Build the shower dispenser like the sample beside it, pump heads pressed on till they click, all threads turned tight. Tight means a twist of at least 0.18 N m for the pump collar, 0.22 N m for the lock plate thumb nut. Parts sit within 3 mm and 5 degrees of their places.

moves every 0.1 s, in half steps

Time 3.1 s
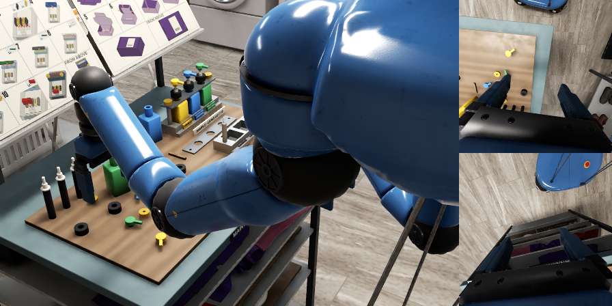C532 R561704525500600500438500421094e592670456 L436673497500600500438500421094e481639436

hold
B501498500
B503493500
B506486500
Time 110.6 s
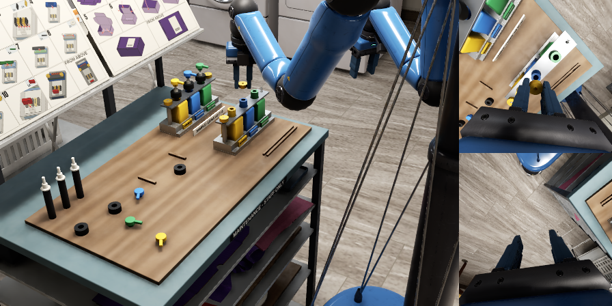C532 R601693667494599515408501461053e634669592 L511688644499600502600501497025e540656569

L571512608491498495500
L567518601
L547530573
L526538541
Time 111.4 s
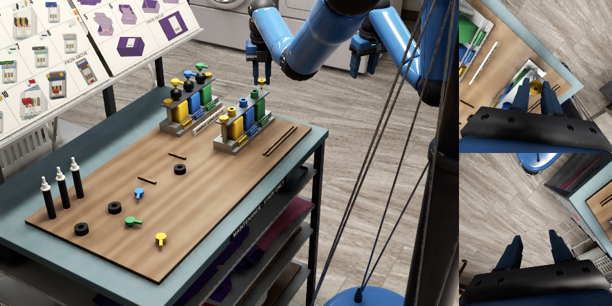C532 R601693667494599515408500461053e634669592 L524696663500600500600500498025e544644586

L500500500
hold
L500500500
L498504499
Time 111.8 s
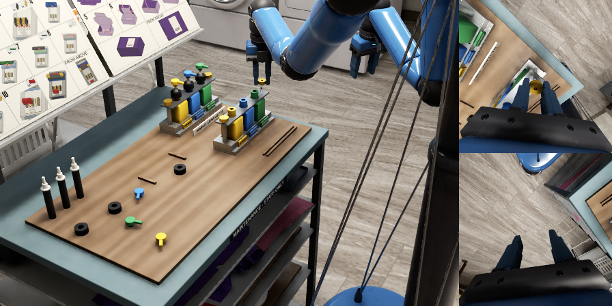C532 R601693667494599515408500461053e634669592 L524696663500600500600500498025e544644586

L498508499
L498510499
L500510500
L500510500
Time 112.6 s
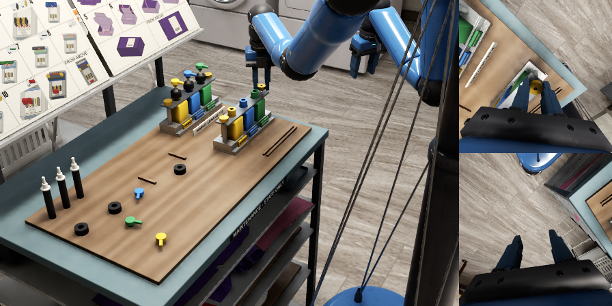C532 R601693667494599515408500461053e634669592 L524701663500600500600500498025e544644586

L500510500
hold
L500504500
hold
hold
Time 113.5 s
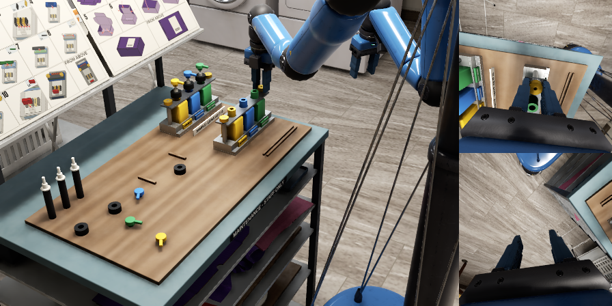C532 R601693667494599515408500461053e634669592 L524702663500600500583500444025e544644586

L500504500500618500500
L500504500500618500500
L502504501500618500500
L502504501500618500500
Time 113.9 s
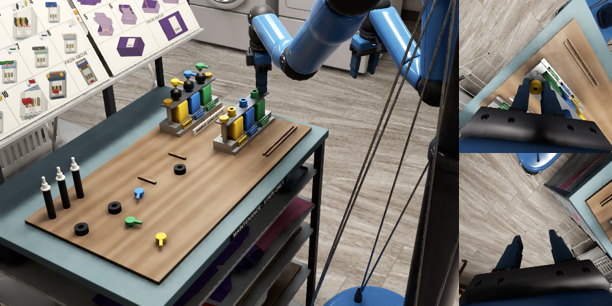C532 R601693667494599515408500461053e634669592 L524702663500600500498500400025e544644586

L502504501500618500500
L500504500500618500500
L500504500500618500500
L502504501500616500500
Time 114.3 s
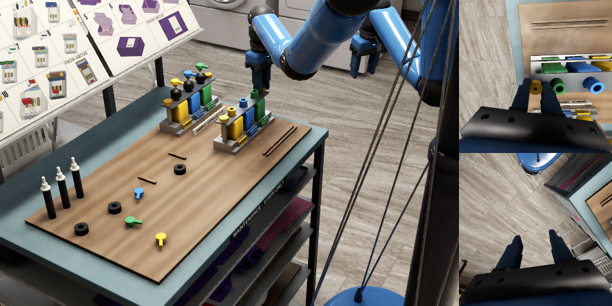C532 R601693667494599515408500461053e634669592 L524702663500600500422500438025e544644586

L502504501500616500500
L502504501500618500500
L502504501500618500500
L502502501500618500490
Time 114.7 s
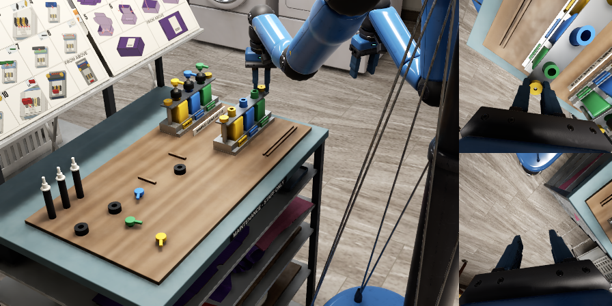C532 R601693667494599515408500461053e634669592 L524702663500600500402500520024e544644586

L502502501500618500500
L502502501500618500500
L502502501500618500500
L502502501500618500500
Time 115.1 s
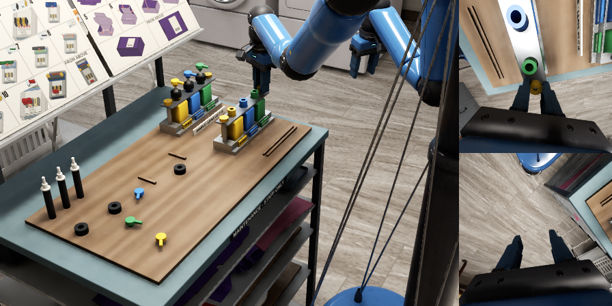C532 R601693667494599515408500461053e634669592 L524702663500600500454500589024e544644586

L502502501500618500500
L500502500500618500500
L500502500500618500500
L502502501500616500500
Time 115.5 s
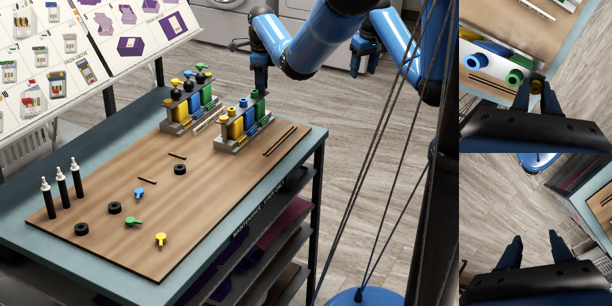C532 R601693667494599515408500461053e634669592 L524702663500600500539500592024e544644586

L502502501500616500500
L502502501500610500510
L500502500500572500506
L500502500500530500500
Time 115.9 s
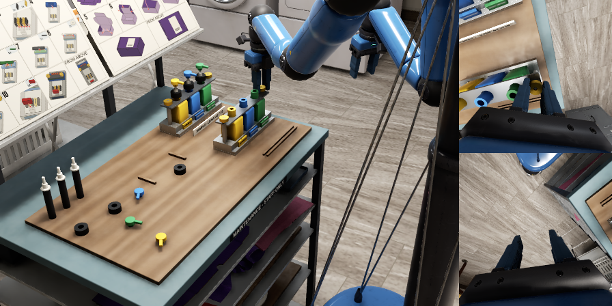C532 R601693667494599515408500461053e634669592 L524702663500600500587500550024e544644586

L500502500500508500500
hold
hold
hold
hold
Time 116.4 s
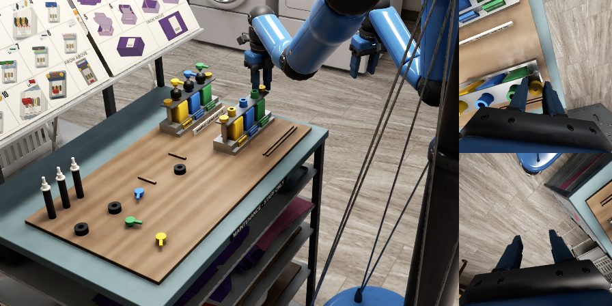C532 R601693667494599515408500461053e634669592 L524702663500600500587500548030e544644586

hold
hold
L502500501500454500500
L500500500500408500500
L500498500500392500500
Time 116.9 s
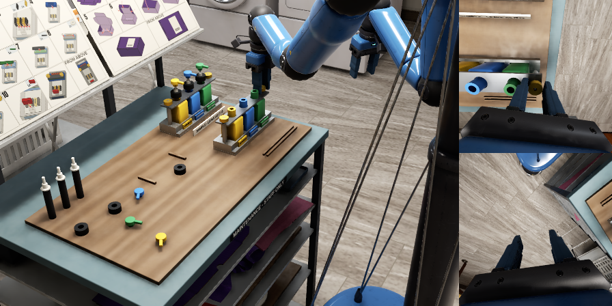C532 R601693667494599515408500461053e634669592 L524702663500600500558500581030e544644586

L500498500500388500500
L500498500500388500500
L500500500500388500500
L500500500500390500500
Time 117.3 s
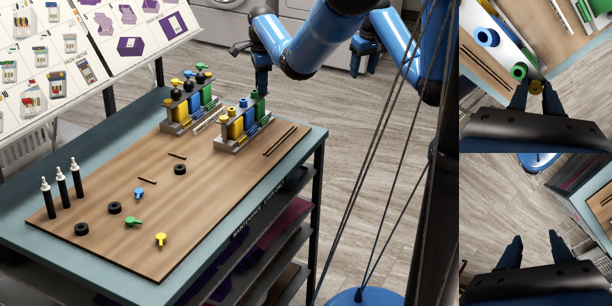C532 R601693667494599515408500461053e634669592 L524702663500600500478500598030e544644586

L500500500500390500500
L500498500500388500500
L501498498500388500500
L501500498500390500500
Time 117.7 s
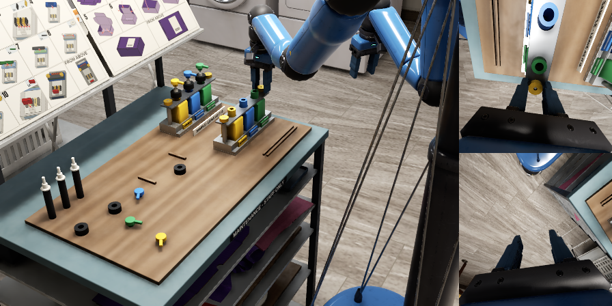C532 R601693667494599515408500461053e634669592 L524702663500600500413500548030e544644586

L500500500500390500500
L500500500500388500500
L500500500500388500500
L500500500500390500500
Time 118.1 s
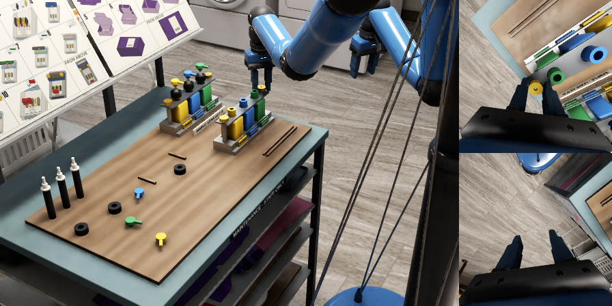C532 R601693667494599515408500461053e634669592 L524702663500600500406500467030e544644586

L500498500500390500500
L500498500500388500500
L500498500500388500500
L501500498500390500500
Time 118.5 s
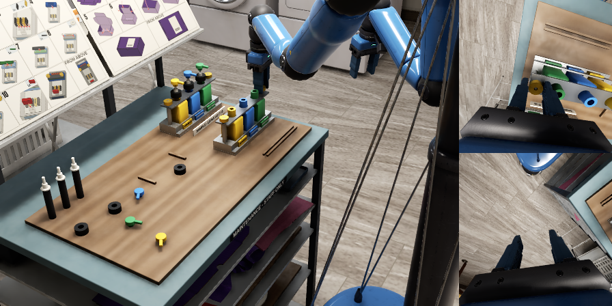C532 R601693667494599515408500461053e634669592 L524702663500600500462500408030e544644586

L501500498500390500500
L500500500500388500500
L500498500500390500500
L500498500500390500500
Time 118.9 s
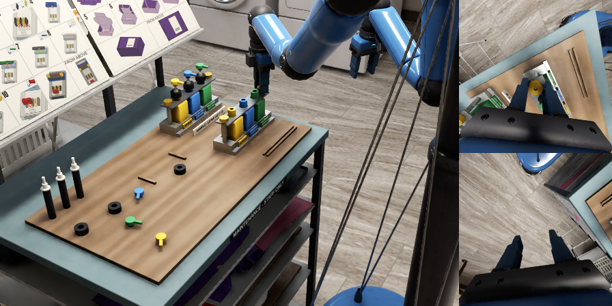C532 R601693667494599515408500461053e634669592 L524702663500600499543500410030e544644586

L500500500502388501500
L500500500502388501500
L502500501500396500486
L500498500500434500500
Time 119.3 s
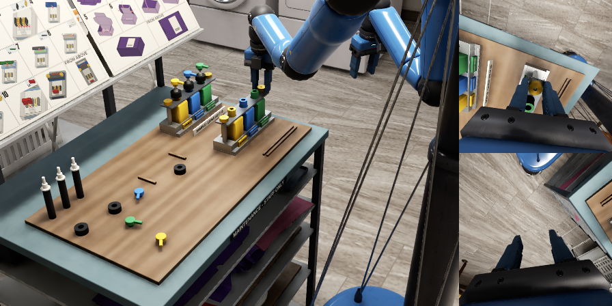C532 R601693667494599515408500461053e634669592 L524702663500600500594500466030e544644586

L500498500500472500500
hold
hold
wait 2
L501500498500546500500
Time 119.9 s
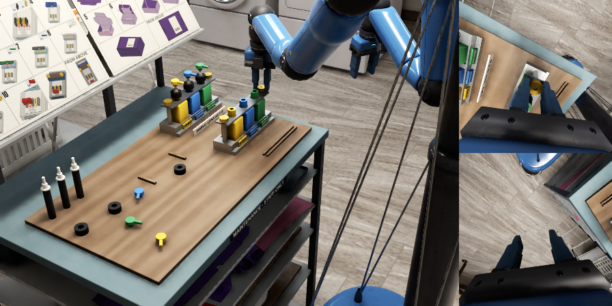C532 R601693667494599515408500461053e634669592 L524702663500600500596500472024e544644586

L501500498500594500500
L500500500500610500500
L500500500500610500500
L500500500500610500500
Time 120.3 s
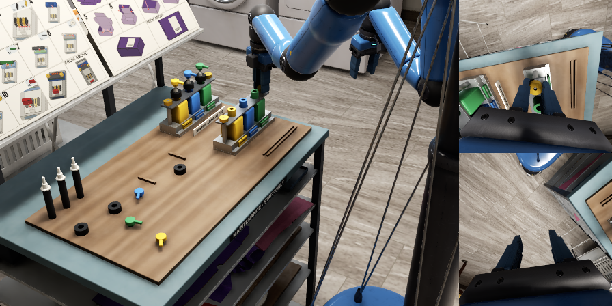C532 R601693667494599515408500461053e634669592 L524702663500600500550500413024e544644586

L500500500500610500500
L500500500500612500500
L500500500500612500500
L500500500500612500500
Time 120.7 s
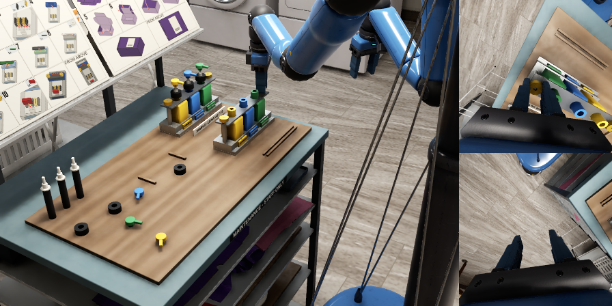C532 R601693667494599515408500461053e634669592 L524702663500600500469500405024e544644586

L500500500500612500500
L500500500500610500500
L500500500500610500500
L499500502500610500500
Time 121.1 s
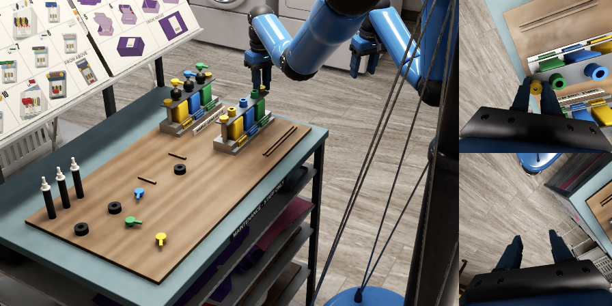C532 R601693667494599515408500461053e634669592 L524702663500600500413500450024e544644586

L499500502500612500500
L501500503500612500500
L501500503500612500500
L502500501500612500500
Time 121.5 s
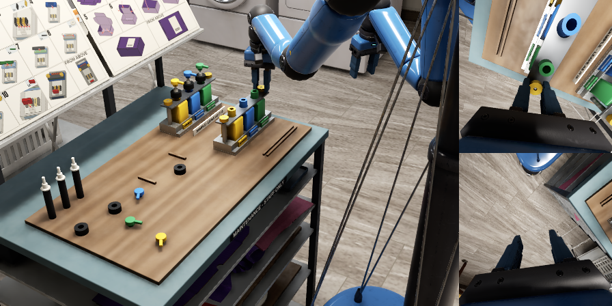C532 R601693667494599515408500461053e634669592 L524702663500600500409500542024e544644586

L502500501500610500500
L502500501500610500500
L502500501500612500500
L502500501500612500500
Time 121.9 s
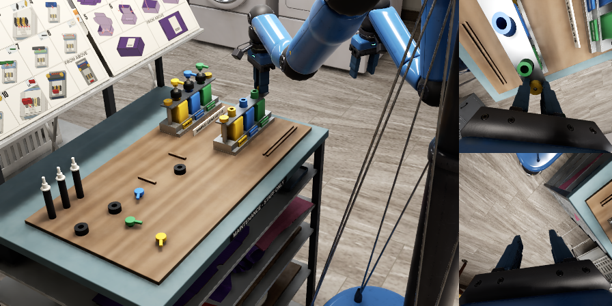C532 R601693667494599515408500461053e634669592 L523702663500600500470500595024e544644586

L502500501500612500500
L502500501500610500500
L502500501500610500500
L502500501500612500500
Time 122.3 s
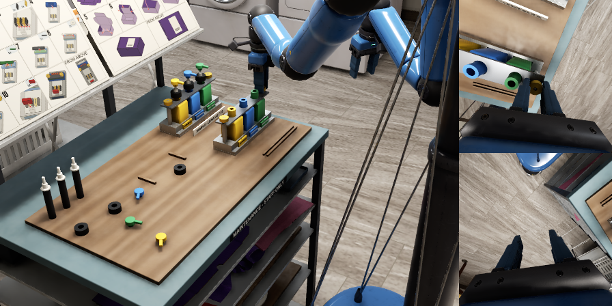C532 R601693667494599515408500461053e634669592 L523702663500600500542500591024e544644586

L502500501500606500510
L503500499500568500506
L503500499500528500500
hold
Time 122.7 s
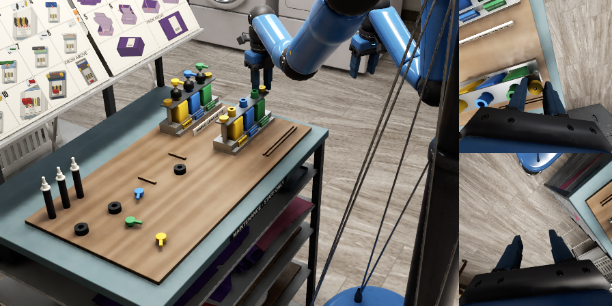C532 R601693667494599515408500461053e634669592 L524702663500600500587500549034e544644586

L500500500
hold
hold
hold
hold
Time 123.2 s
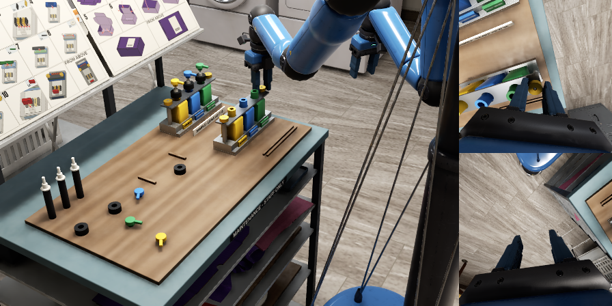C532 R601693667494599515408500461053e634669592 L524702663500600500588500548030e544644586

L500498500500454500500
L500498500500406500500
L500500500500390500500
L500500500500390500500
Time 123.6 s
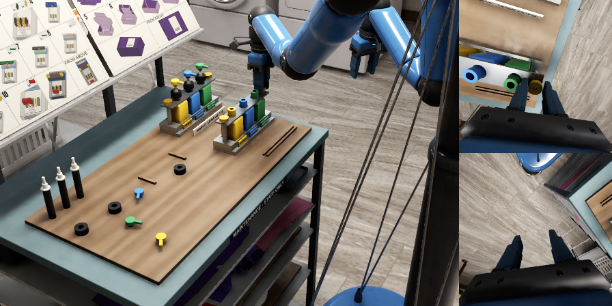C532 R601693667494599515408500461053e634669592 L524702663500600500540500592030e544644586

L500500500500390500500
L500500500500390500500
L500498500500390500500
L500498500500388500500
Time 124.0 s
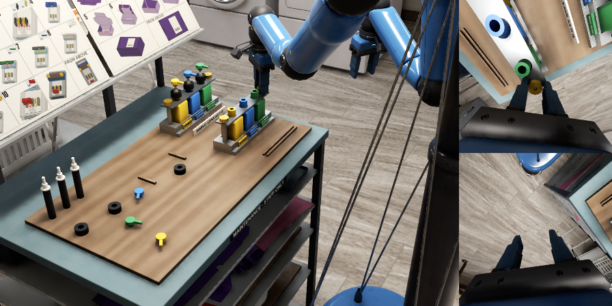C532 R601693667494599515408500461053e634669592 L524702663500600500458500591030e544644586

L501500498500388500500
L501500498500388500500
L500500500500390500500
L500500500500390500500
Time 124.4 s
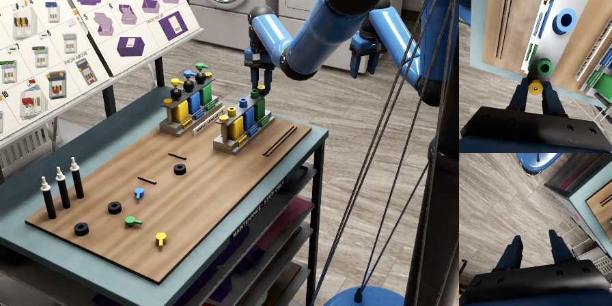C532 R601693667494599515408500461053e634669592 L524702663500600500404500529030e544644586

L500500500500388500500
L500498500500388500500
L500498500500390500500
L500500500500390500500
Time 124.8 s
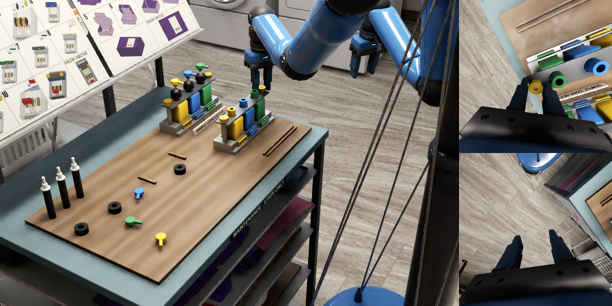C532 R601693667494599515408500461053e634669592 L524702663500600500414500448030e544644586

L501500498500390500500
L501500498500388500500
L500500500500388500500
L500500500500390500500
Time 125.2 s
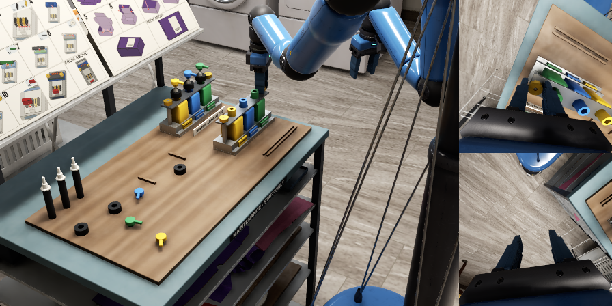C532 R601693667494599515408500461053e634669592 L524702663500600500482500402030e544644586

L500498500500390500500
L500498500500388500500
L500498500500388500500
L500500500500390500500
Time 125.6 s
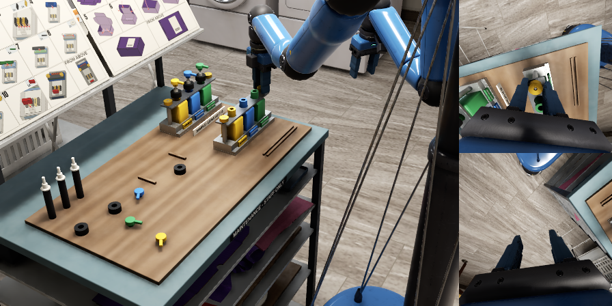C532 R601693667494599515408500461053e634669592 L524702663500600500561500421030e544644586

L500500500500390500500
L500500500500396500486
L500500500502432501500
L500498500502472501500
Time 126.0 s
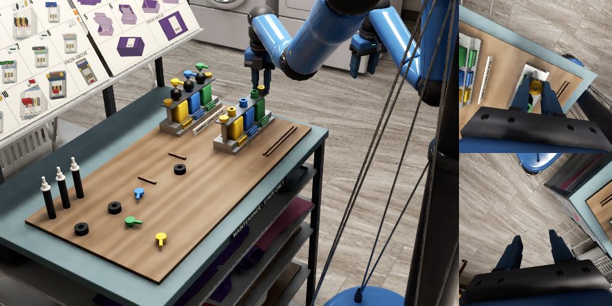C532 R601693667494599515408500461053e634669592 L524702663500600500596500471025e544644586

L500498500500492500500
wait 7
L501498498
hold
hold
